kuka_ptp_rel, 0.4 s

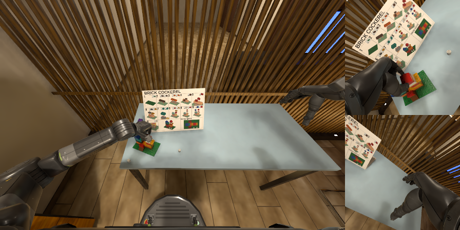R joints 32 103 -23 111 -87 59 -162, 394 -470 393, 0 0 -100, 100 0 0, 96, tips 15 -12 123, 21 106 124, 4 106 125, -13 107 122, -28 104 102. L joints 41 46 -60 115 32 -66 40, 444 145 136, 2 3 -100, -92 39 -1, 15, tips 16 -26 124, 15 -67 125, 7 -45 63, -10 -43 56, -22 -42 51. Torso joints 333. Base. Head 0 46. Camera 78 -2 705, 68 0 -73, 0 -100 0

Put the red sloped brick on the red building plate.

R: PTP_REL {A1 0.01, A2 0.04, A3 -0.02, A4 0.06, A5 0.00, A6 -0.03, A7 0.04}
L: PTP_REL {A1 0.05, A2 0.04, A3 0.07, A4 0.35, A5 -0.09, A6 -0.19, A7 0.05}
L: GRIP(14.0)
L: SET_thumb({thumb_x -2.7, thumb_y 20.9, thumb_z 5.2})
L: SET_index({index_x -3.6, index_y -20.3, index_z 6.1})
